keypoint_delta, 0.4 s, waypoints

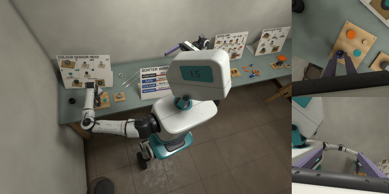R 234 629 631, -79 7 -61, -60 8 79, 128. L -303 1126 561, -1 100 0, 62 1 78, 26. Base. Camera 1165, 8 86 50, 100 -10 0

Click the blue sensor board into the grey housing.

L500502500485501480516501520
